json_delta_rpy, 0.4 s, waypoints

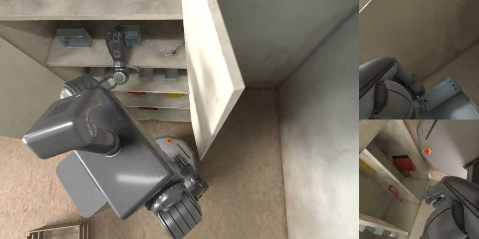R 169 -69 652, 11 91 39, -11 40 -91, 114, tips 18 -12 147, 25 124 148, 4 125 149, -15 125 145, -33 122 123. L 375 582 1202, 67 74 -8, -6 -5 -100, 0, tips 17 -49 147, 28 -64 149, 7 -64 148, -12 -51 67, -26 -50 60. Camera 182 -205 1994, 12 25 -96, 75 -65 -8

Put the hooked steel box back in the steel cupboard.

{"right": {"position": {"x": -0.1, "y": -0.2, "z": 0.0}, "rotation": {"roll": 0.1, "pitch": 0.0, "yaw": 0.0}, "thumb": {"thumb_x": -0.3, "thumb_y": 0.1, "thumb_z": 0.2}, "index": {"index_x": -0.1, "index_y": 0.0, "index_z": 0.3}, "middle": {"middle_x": 0.1, "middle_y": 0.2, "middle_z": 0.0}, "ring": {"ring_x": 0.1, "ring_y": 0.2, "ring_z": 0.0}, "little": {"little_x": -0.2, "little_y": 1.6, "little_z": -0.5}}, "left": {"position": {"x": -6.0, "y": -7.2, "z": -3.3}, "rotation": {"roll": -0.1, "pitch": 0.0, "yaw": -0.3}, "thumb": {"thumb_x": 2.0, "thumb_y": -20.8, "thumb_z": -8.7}, "index": {"index_x": -2.1, "index_y": 10.3, "index_z": -4.0}, "middle": {"middle_x": -0.5, "middle_y": 9.4, "middle_z": -4.6}, "ring": {"ring_x": -0.1, "ring_y": -0.3, "ring_z": -0.1}, "little": {"little_x": 0.5, "little_y": 0.0, "little_z": -0.1}}}
